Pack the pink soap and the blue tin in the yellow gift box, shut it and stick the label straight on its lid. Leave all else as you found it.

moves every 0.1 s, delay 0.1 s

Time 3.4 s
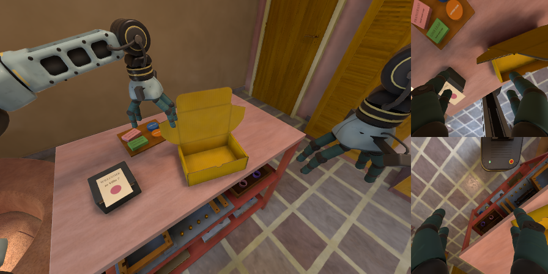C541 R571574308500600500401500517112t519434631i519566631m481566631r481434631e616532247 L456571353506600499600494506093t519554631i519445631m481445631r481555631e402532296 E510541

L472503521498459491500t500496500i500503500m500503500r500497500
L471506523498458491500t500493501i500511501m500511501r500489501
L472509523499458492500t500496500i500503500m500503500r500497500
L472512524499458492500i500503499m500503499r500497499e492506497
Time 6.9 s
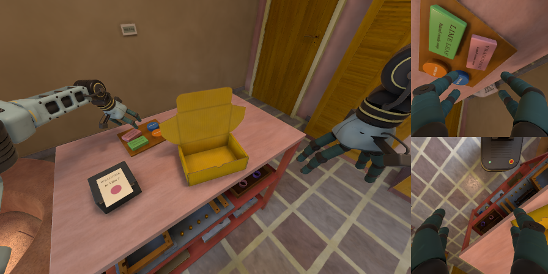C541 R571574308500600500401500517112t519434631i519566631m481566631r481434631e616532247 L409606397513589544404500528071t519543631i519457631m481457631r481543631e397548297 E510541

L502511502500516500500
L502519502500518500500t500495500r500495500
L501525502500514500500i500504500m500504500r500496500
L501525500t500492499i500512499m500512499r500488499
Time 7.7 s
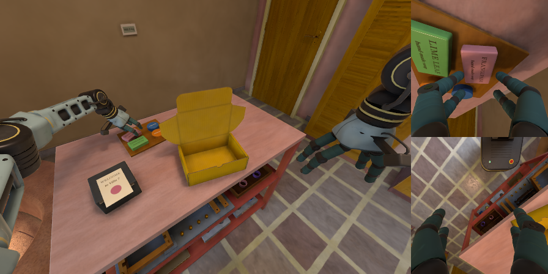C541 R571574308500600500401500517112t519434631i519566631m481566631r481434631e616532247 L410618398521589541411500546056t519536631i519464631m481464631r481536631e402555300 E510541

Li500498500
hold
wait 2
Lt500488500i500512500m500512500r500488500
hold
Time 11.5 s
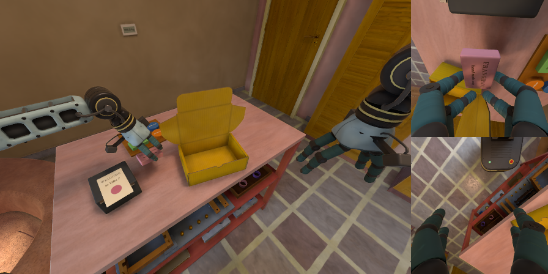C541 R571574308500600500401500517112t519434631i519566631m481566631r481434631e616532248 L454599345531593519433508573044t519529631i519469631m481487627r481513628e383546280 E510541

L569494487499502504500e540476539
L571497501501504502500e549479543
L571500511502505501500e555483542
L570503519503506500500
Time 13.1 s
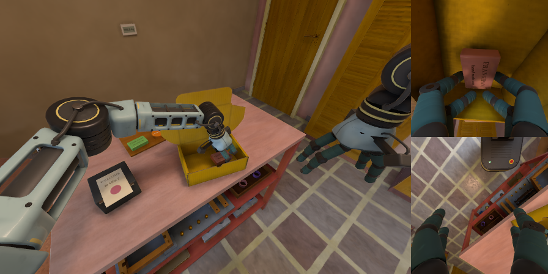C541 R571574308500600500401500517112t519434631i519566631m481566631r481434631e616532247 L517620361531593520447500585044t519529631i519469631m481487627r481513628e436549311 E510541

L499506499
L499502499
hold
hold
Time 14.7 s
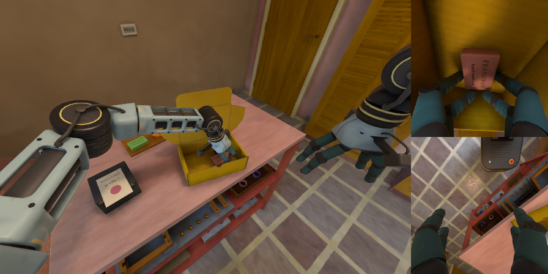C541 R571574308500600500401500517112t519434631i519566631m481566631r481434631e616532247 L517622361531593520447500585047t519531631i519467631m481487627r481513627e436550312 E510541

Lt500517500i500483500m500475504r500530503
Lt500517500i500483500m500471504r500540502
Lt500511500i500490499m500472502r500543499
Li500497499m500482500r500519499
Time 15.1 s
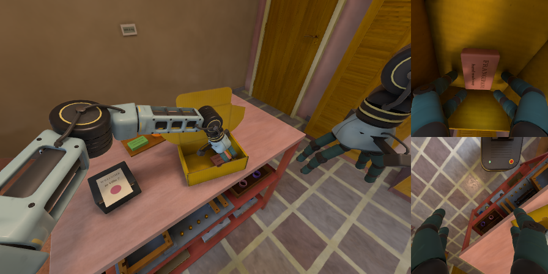C541 R571574308500600500401500517112t519434631i519566631m481566631r481434631e616532247 L517622361531593520447500585079t519547631i519452631m481461631r481547630e436550312 E510541

Lm500492500r500502500
L500498499r500493502
L499491499
L499482499
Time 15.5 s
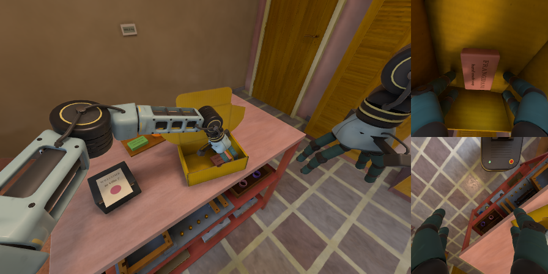C541 R571574308500600500401500517112t519434631i519566631m481566631r481434631e616532247 L517621361531593520447500585079t519547631i519452631m481453631r481549631e436550312 E510541

L496467497
L492456494499499500500
L480451486498497500500e477472493
L466454478496495500500e463472489
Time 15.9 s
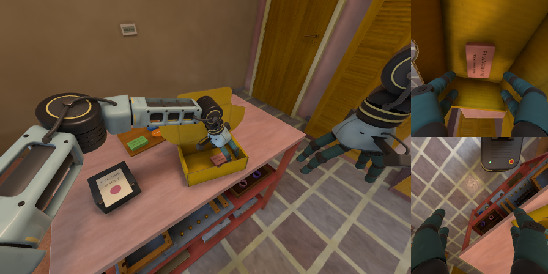C541 R571574308500600500401500517112t519434631i519566631m481566631r481434631e616532247 L515611360531593520446500584079t519547631i519452631m481453631r481548631e434546311 E510541

L453463470494494500500e451477485
L444473465493492500500e445483481
L439482464493491500500e443489477
L436488465492490501500
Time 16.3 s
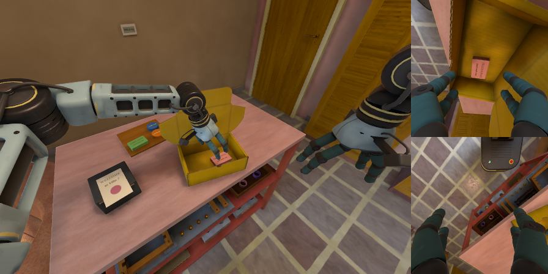C541 R571574308500600500401500517112t519434631i519566631m481566631r481434631e616532247 L499599350530594517439505579079t519547631i519452631m481453631r481547631e415537305 E510541

L434493469492489501500
L431496474492488501500
L429499482493487502500
L428501490494485503500
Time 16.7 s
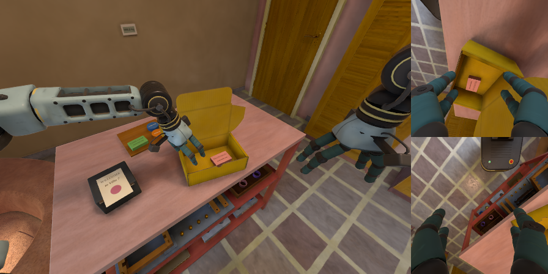C541 R571574308500600500401500517112t519434631i519566631m481566631r481434631e616532247 L480597342528595514430510571079t519547631i519452631m481453631r481547631e401537297 E510541

L429504501495484504500
L431506511496483504500e473511474
L434509523497482505500e483509483
L438510533498481505500e492505492
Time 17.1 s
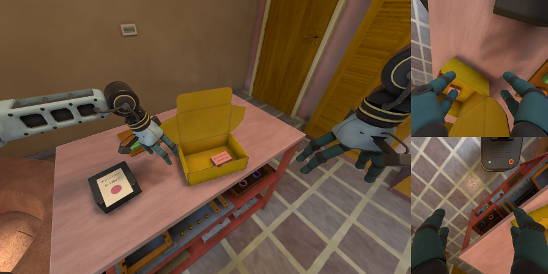C541 R571574308500600500401500517112t519434631i519566631m481566631r481434631e616532248 L455599344522597514417511555079t519547631i519452631m481453631r481547631e387542285 E510541

L444511542499480506500
L449511549501480505500
L456510555503480505500
L462510560505481504500
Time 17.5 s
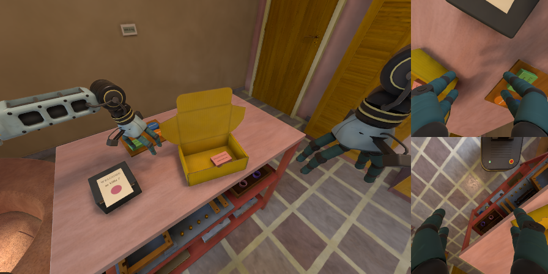C541 R571574308500600500401500517112t519434631i519566631m481566631r481434631e616532248 L440602357515598516408508539079t519547631i519452631m481453631r481547631e387543285 E510541

L469508564508481503500
L475508566510482503500
L481506568512483502500
L487505569514483501500
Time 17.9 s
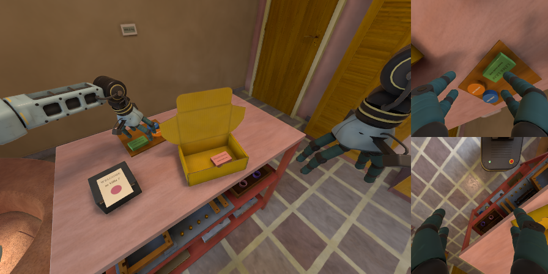C541 R571574308500600500401500517112t519434631i519566631m481566631r481434631e616532247 L429605380507596527402503518079t519547631i519452631m481453631r481547631e396544295 E510541

L493504571517484501500
L499503570519485501500
L503502567520486501500
L506500559519488501500
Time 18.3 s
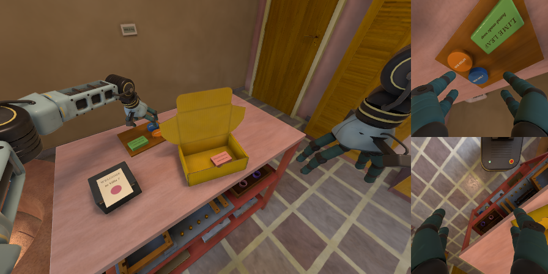C541 R571574308500600500401500517112t519434631i519566631m481566631r481434631e616532247 L428606400502591542400501503079t519547631i519452631m481453631r481547631e406546302 E510541

L506499541514492501500
hold
hold
hold
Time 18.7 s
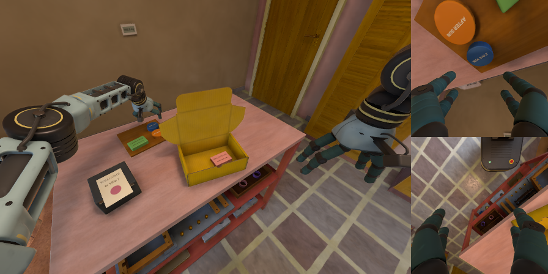C541 R571574308500600500401500517112t519434631i519566631m481566631r481434631e616532247 L429606414497584554400500494079t519547631i519452631m481453631r481547631e419551308 E510541

hold
L500500499501500500500
hold
hold
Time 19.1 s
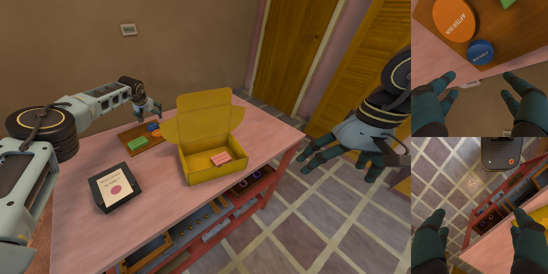C541 R571574308500600500401500517112t519434631i519566631m481566631r481434631e616532247 L429606414497584554400500494079t519547631i519452631m481453631r481547631e419551308 E510541

L498510500
L497521501
L498530500
L499532499
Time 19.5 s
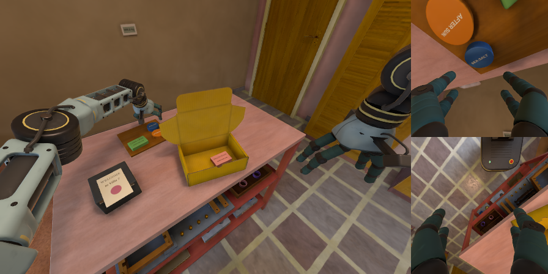C541 R571574308500600500401500517112t519434631i519566631m481566631r481434631e616532247 L429610415497584554400500494079t519547631i519452631m481453631r481547631e420553309 E510541

L499527498
L499521498
L500513498
hold
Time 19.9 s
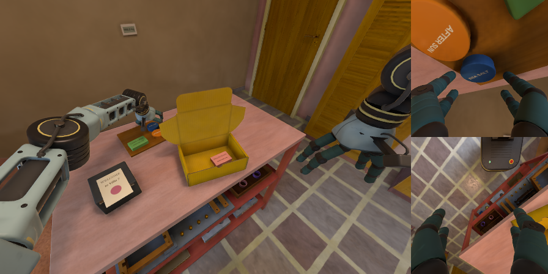C541 R571574308500600500401500517112t519434631i519566631m481566631r481434631e616532247 L428619415497584554400500494079t519547631i519452631m481453631r481547631e422559309 E510541

hold
hold
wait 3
L500498497
hold
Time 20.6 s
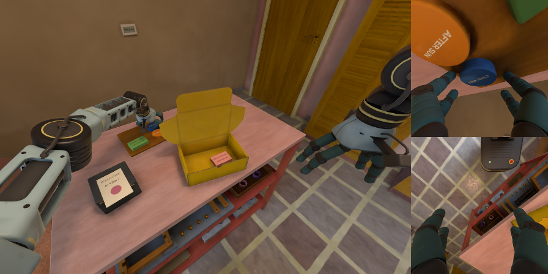C541 R571574308500600500401500517112t519434631i519566631m481566631r481434631e616532247 L428620415497584555400500494079t519547631i519452631m481453631r481547631e422559309 E510541

L500498497
hold
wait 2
Lt500488500i500513500m500512500r500488500
hold
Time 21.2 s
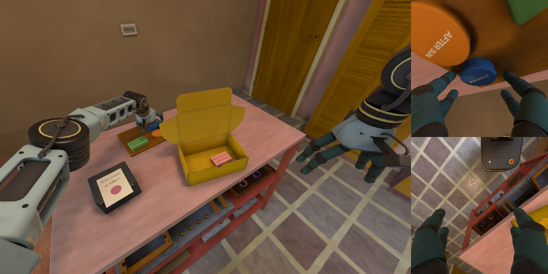C541 R571574308500600500401500517112t519434631i519566631m481566631r481434631e616532247 L428620415497584555400500494079t519547631i519452631m481453631r481547631e421559309 E510541

Lt500488500i500513500m500512500r500489500
Lt500488500i500512500m500512500r500489500
Lt500498500i500503500m500503500r500497500
Lt500496499i500508499m500507499r500493499
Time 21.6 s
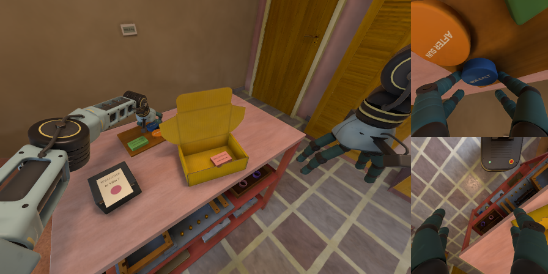C541 R571574308500600500401500517112t519434631i519566631m481566631r481434631e616532247 L428620415497584555400500494053t519534631i519464631m481467631r481534631e421559309 E510541

Lt500492498i500516497m500511497r500489497
Lt500489498i500518497m500513497r500486497
L500497498t500486498i500521496m500514497r500486497
L500492498
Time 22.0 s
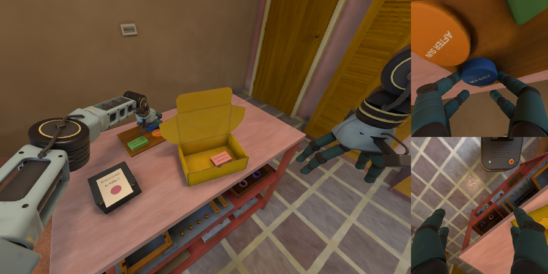C541 R571574308500600500401500517112t519434631i519566631m481566631r481434631e616532247 L428620415497584555400500494052t519534631i519465631m481476629r481525629e421559309 E510541

L500484498m500505499
L500475498
L500468497
L500465497
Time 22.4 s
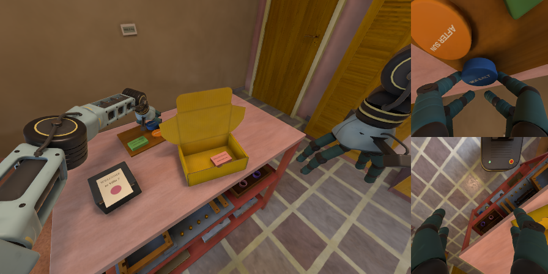C541 R571574308500600500401500517112t519434631i519566631m481566631r481434631e616532247 L429616415497584555400500494051t519533631i519465631m481484628r481516628e421557309 E510541

L500470498
L500481498
hold
hold
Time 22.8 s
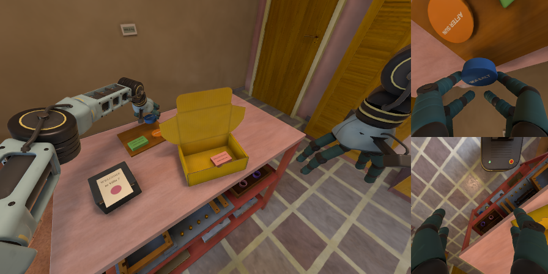C541 R571574308500600500401500517112t519434631i519566631m481566631r481434631e616532247 L428606415497584555400500494051t519533631i519465631m481484628r481516628e419552309 E510541

hold
hold
L501502479497505499500e479489491
L502506459495510499500
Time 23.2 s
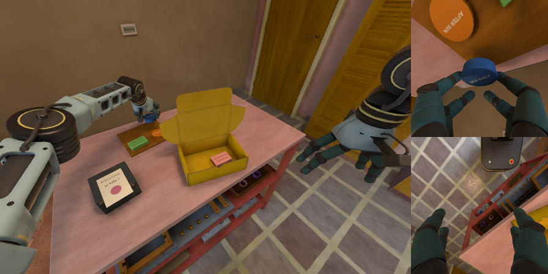C541 R571574308500600500401500517112t519434631i519566631m481566631r481434631e616532247 L429606413498584554400500496051t519533631i519465631m481484628r481516628e417551308 E510541

L502508441492515498500
L504510430490518498500
L507508427490520498500
L511507426491520499500
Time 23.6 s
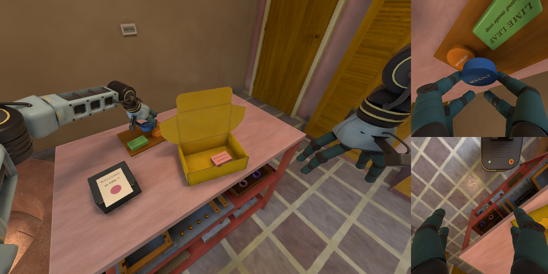C541 R571573308500600500401500517112t519434631i519566631m481566631r481434631e616532247 L430609394508588546401502513051t519533631i519465631m481484628r481516628e399545298 E510541

L515504427492520500500
L519501427493520500500
L523497428495520500500
L528494430496519500500
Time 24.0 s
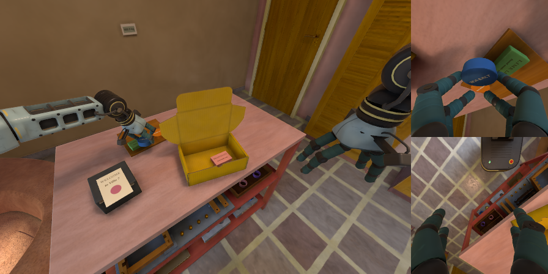C541 R571573308500600500401500517112t519434631i519566631m481566631r481434631e616532247 L436610371516591538406503534051t519533631i519465631m481484628r481516628e387546286 E510541

L533490434498518500500e481501474
L539486438500517500500
L545483444503516500500
L551480450504515499500
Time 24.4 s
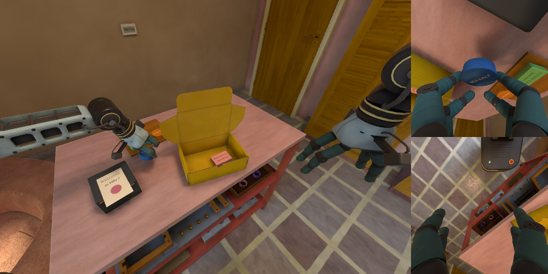C541 R571573308500600500401500517112t519434631i519566631m481566631r481434631e616532248 L448606352523591534414502551051t519533631i519465631m481484628r481516628e381547278 E510541

L557478460505515499500
L562477470504514499500
L566481484503514500500e532474534
L569487498500514501500e544472543
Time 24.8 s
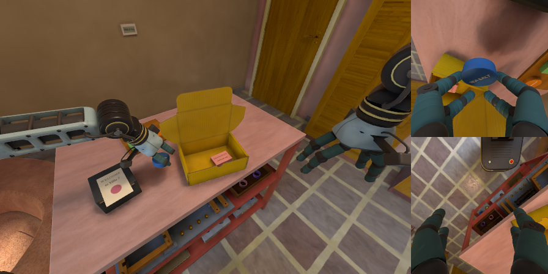C541 R571573308500600500401500517112t519434631i519566631m481566631r481434631e616532248 L467599342528589535423500563051t519533631i519465631m481484628r481516628e386542283 E510541

L567497514497513503500
L563508526495513505500
L554524531494511505500
L543538530494508505500
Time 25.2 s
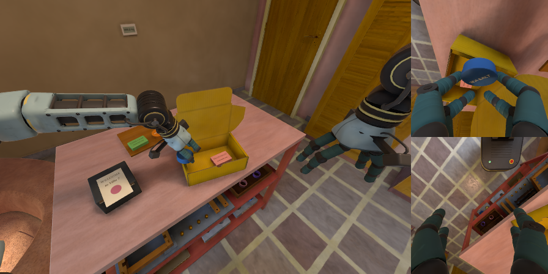C541 R571574308500600500401500517112t519434631i519566631m481566631r481434631e616532248 L486601348528592527432499574051t519533631i519465631m481484628r481516628e404537299 E510541

L528544521496505503500
L515543512
L506536504
L502528501
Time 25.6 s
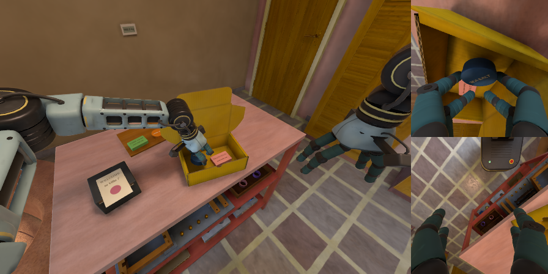C541 R571574308500600500401500517112t519434631i519566631m481566631r481434631e616532247 L493615353526594522436500576051t519533631i519465631m481484628r481516628e414542305 E510541

L500522500
L500517499
L500512499
hold
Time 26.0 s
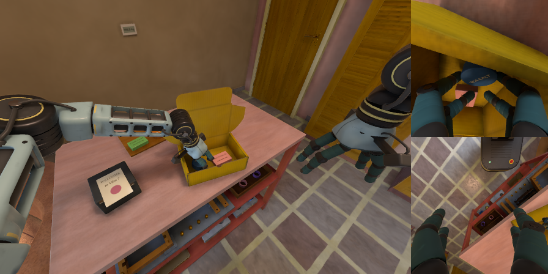C541 R571574308500600500401500517112t519434631i519566631m481566631r481434631e616532247 L494621353526594522436500577051t519533631i519465631m481484628r481516628e415545307 E510541

L499502499
hold
hold
Lt500490499i500516498
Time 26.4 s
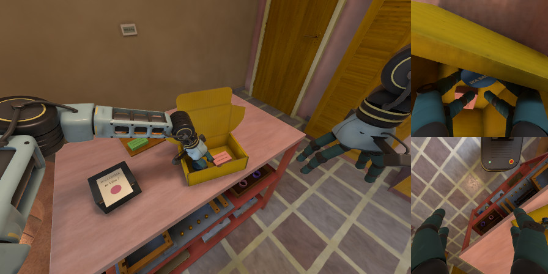C541 R571574308500600500401500517112t519434631i519566631m481566631r481434631e616532248 L494622354526594522436500577051t519533631i519465631m481484628r481516628e415545307 E510541

Lt500497500i500505500
Lt500501500i500499500m500499500r500501500
Lt500503500i500497500m500497500r500503500
Lt500505500i500495500m500494501r500506501
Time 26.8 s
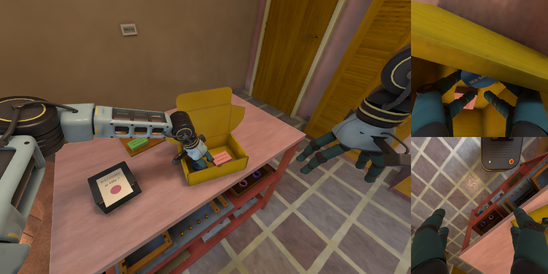C541 R571574308500600500401500517112t519434631i519566631m481566631r481434631e616532247 L494622354526594522436500576055t518534631i519464631m481484628r481516628e415545307 E510541

Lt500513500i500488500m500478503r500522503
Lt500509500i500491500m500477503r500522503
Lt500503500i500497500m500481502r500519502
Li500502500m500489501r500511501
